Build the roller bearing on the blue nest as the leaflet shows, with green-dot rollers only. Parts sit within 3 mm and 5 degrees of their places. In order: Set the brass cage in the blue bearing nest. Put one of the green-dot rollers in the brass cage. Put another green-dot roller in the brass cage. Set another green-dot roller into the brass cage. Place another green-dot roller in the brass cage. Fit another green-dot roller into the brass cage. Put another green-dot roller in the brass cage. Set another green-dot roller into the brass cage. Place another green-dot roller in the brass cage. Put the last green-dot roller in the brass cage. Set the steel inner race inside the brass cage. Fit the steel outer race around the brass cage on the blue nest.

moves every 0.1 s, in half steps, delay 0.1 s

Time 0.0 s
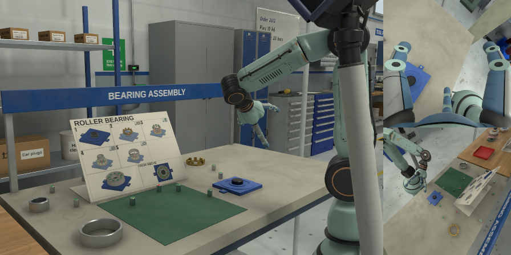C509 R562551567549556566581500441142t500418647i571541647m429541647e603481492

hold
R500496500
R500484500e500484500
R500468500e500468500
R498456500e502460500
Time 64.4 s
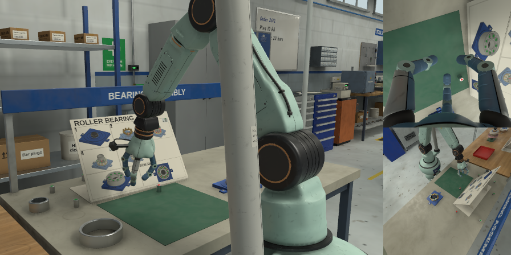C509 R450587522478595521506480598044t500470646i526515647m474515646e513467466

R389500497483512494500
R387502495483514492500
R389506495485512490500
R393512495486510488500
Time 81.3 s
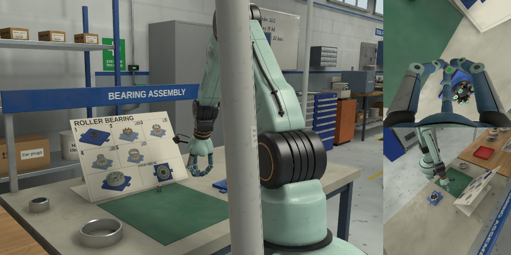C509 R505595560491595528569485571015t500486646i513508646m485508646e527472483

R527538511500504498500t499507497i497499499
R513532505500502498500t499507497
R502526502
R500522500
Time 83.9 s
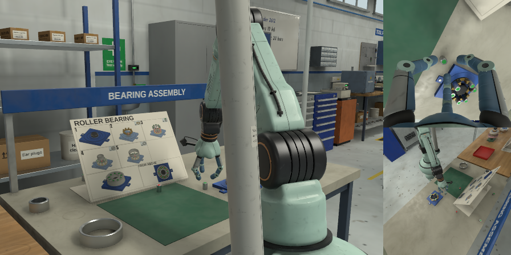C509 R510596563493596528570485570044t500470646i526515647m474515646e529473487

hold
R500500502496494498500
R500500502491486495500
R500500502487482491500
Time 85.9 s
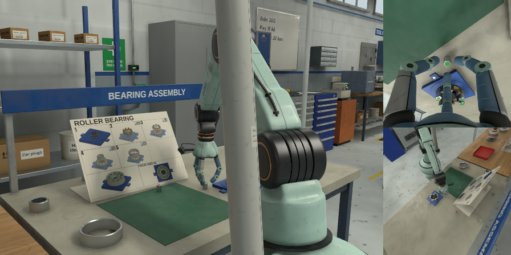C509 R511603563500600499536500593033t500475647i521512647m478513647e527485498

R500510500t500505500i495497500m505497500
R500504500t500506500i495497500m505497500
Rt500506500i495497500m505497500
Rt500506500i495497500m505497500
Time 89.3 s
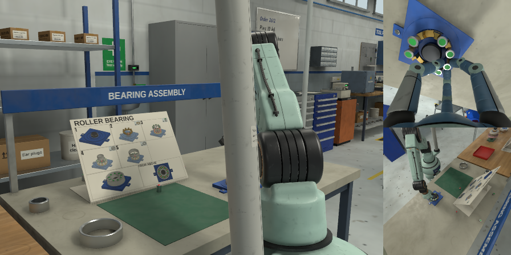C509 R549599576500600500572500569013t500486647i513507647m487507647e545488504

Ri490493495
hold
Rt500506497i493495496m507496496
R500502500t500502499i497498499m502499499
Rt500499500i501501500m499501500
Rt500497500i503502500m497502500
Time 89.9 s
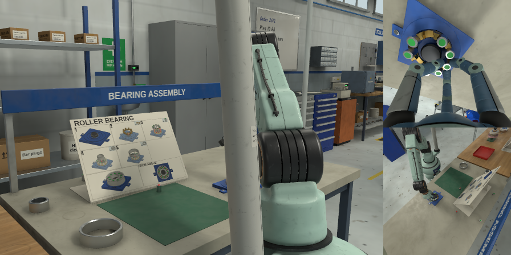C509 R549599576500600500572500569014t500485647i513507647m487508647e545488504

Rt500495500i505503500m496503500
Rt500484499i514509499m486508499
R500502500t500487500i516509500m488507500
Ri511506500m492505500
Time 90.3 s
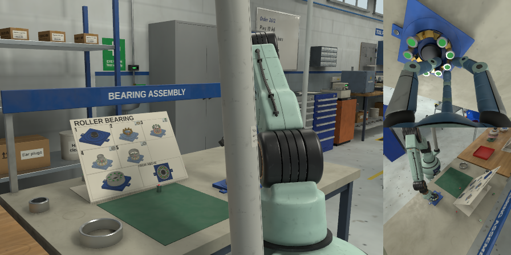C509 R549600576500600500572500569039t500472647i523514646m477514646e545488504

Rt500498500i503502500
R500492500i499499500
R500480500i498499500
R500464500
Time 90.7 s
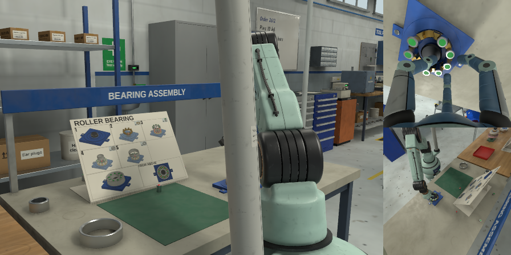C509 R549598576500600500572500569045t500470647i527515646m474515647e545488504

R500448500
R500446500
R500462498
R500478500
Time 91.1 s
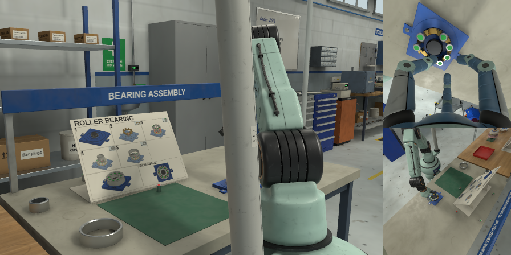C509 R549587576500600500572500569044t500470647i526515646m474515647e545483500

hold
hold
hold
B500499500
B500497500
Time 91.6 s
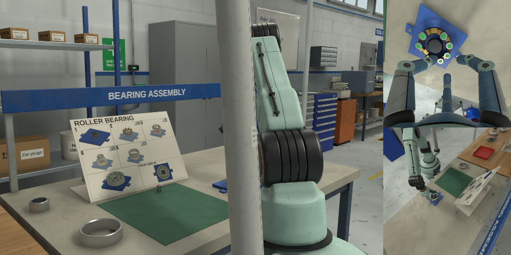C509 R549586576500600500572500569044t500470647i526515646m474515647e545482499

B500494500
B500491500
B501488500
B501485500
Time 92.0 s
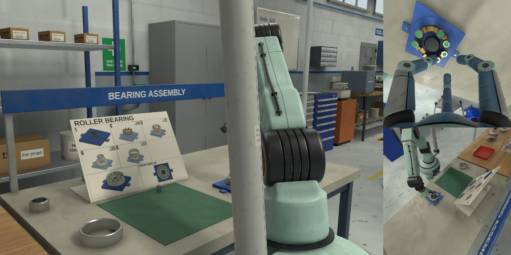C509 R551586578500600500572500569044t500470647i526515646m474515647e547482501

B500482500
B500479500
B501476500
B501474500
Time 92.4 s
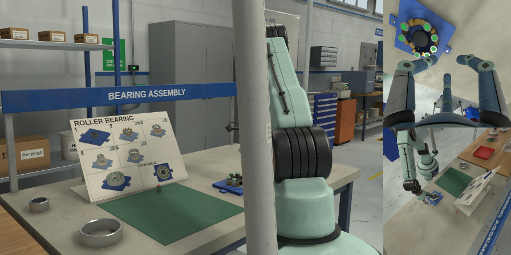C509 R557586584500600500572500569044t500470647i526515646m474515647e552482506

B501472500
B501470500
B501468500
B501466500
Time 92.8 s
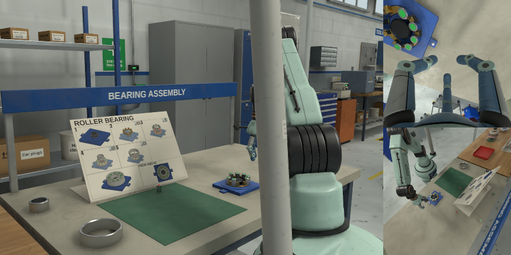C509 R567586594500600500572500569044t500470647i526515646m474515647e563482518

B501465499
B501464499
B501462500
B502462500
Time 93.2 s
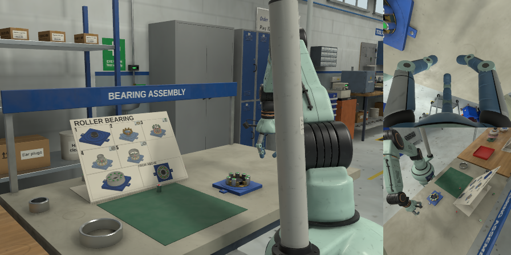C509 R577586604500600500573500569044t500470647i526515646m474515647e572482526

B502462500
B501461500
B501461500
B501461500
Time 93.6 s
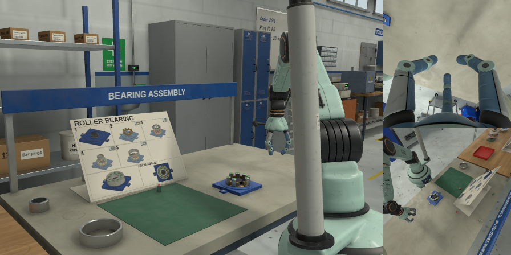C509 R589586616500600500572500569044t500470647i526515646m474515647e584482538

B501462500
B501463500
B501465500
B501466500
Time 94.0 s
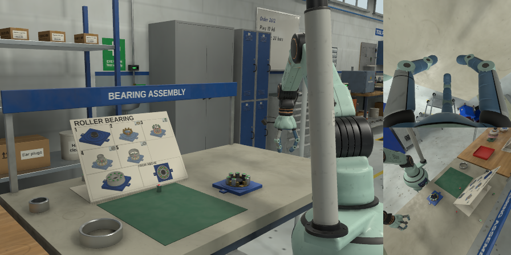C509 R603587630500600500573500569044t500470647i526515646m474515647e599482553

B501467499
B501468499
B501471500
B501473500
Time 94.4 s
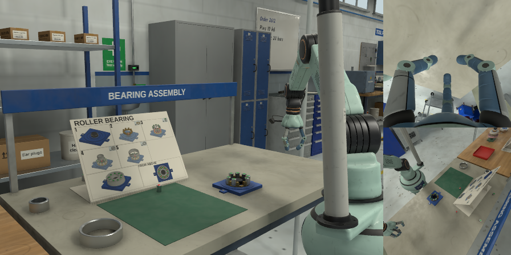C509 R612587638500600500573500569044t500470647i526515646m474515647e606482561

B501475500
B501478500
B501480500
B501483500
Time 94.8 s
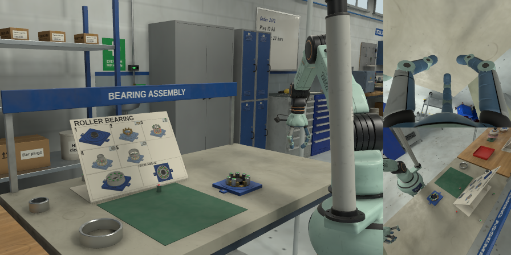C509 R619587646500600500573500569044t500470647i526515646m474515647e614482569

B500486500
B500490500
B500493500
B500495500
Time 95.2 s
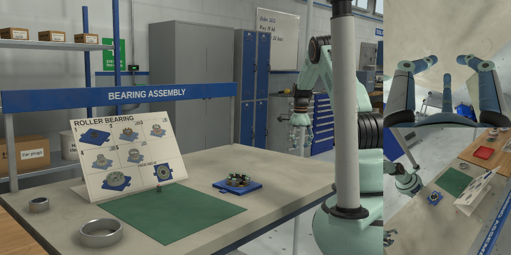C509 R623587650500600500573500569044t500470647i526515646m474515647e619482573

hold
hold
hold
R488500499500502502500t500501500m501499500
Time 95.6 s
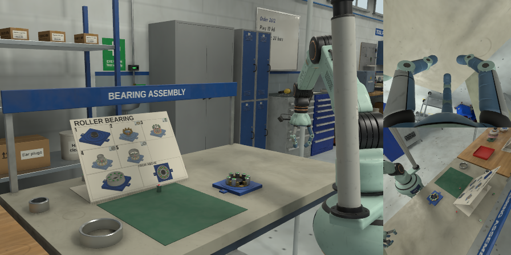C509 R624586651500600500573500569044t500470647i526515646m474515647e620482574

R478500499500504504500t500505499i495497499m505497499
R462498499503508508500t500503500i497499500m502498500
R443496499503510512500t500504499i495497499m505497499
R425496497504514514500t500499500i501500500m499500500
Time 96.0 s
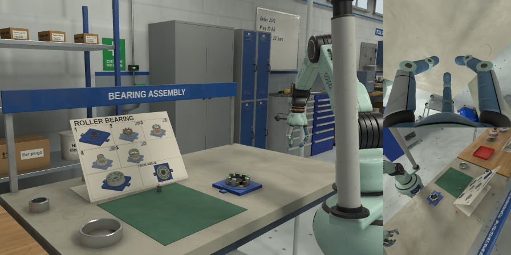C509 R615586650495600502576503565037t500473646i523513646m477513646e617481573

R413496494504516516500t500499500i501500500m499500500
R403496495504518520500t500499501i501501501
R401496496503520522500
R401496496503518522500
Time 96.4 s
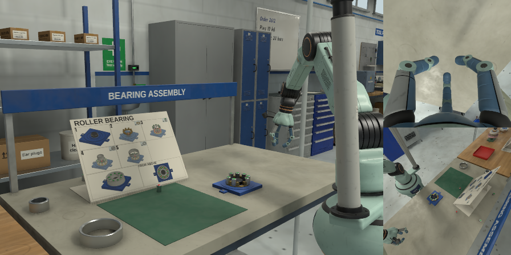C509 R594585649482598506583512554038t500473647i523514647m477513646e611480571

R399496496503518522500
R399498496501518522500
R399498496501518522500
R399498496501518522500
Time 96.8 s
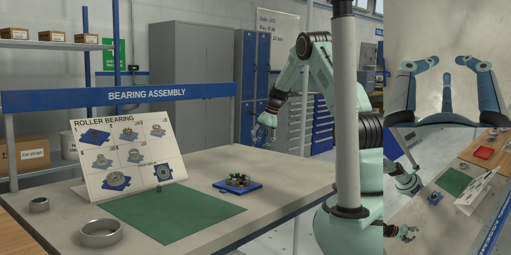C509 R574585648470595509587524544038t500473647i523514647m476513646e607479569

R399498496499518522500
R399500496499518522500
R399500496499518522500
R399498496499516522500
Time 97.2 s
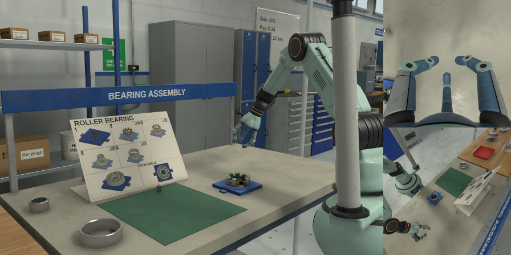C509 R548584647455588514587540530038t500473647i523514647m476513646e599481568

R399498496499516524500
R399498496497516525500
R399498496497514525500
R399498496497514523500
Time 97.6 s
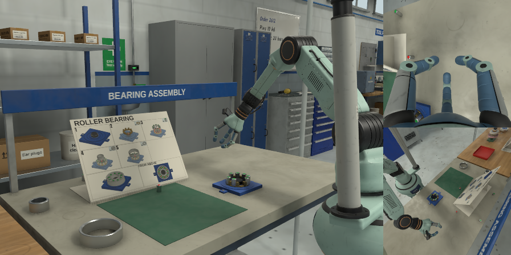C509 R525583645442580518581555518038t500473647i523514647m476513646e591485569

R399498496495514523500
R397500496495514525500
R399500498497514525500
R399502498495512525500
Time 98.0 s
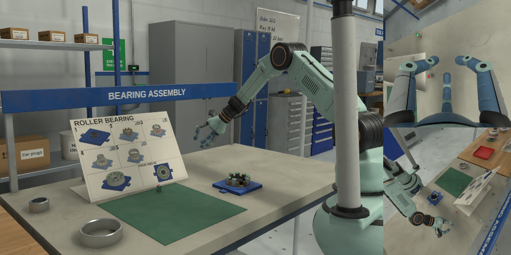C509 R502583644432570521572569507038t500473647i523514647m476513646e583490569

R399506498495512525500
R399512498495512525500
R401518498495510525500
R401526498493510525500
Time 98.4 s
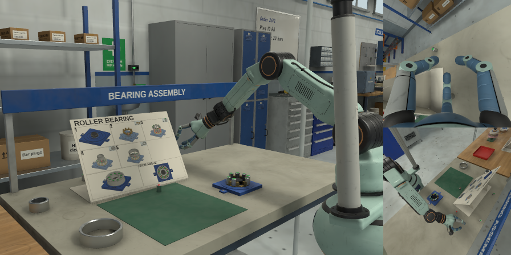C509 R483584643423560524561579499038t500473647i523514647m476513646e576497570

R405532497495508523500
R417534498496508521500
R427536499496506521500
R443534499496506517500
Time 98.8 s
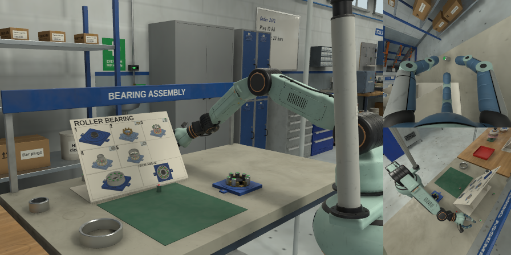C509 R461591642415547526546588491038t500473647i523514647m476513646e564516572

R458530501497504512500
R472522501499502508500
R482518500499502506500
R490508501
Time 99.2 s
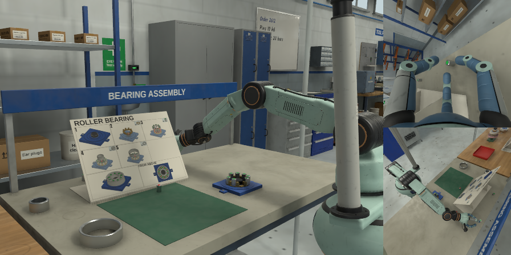C509 R454596642413542527540591488038t500473647i523514647m476513646e561524572

hold
hold
hold
R482502498500498500500
R461504495500494500500
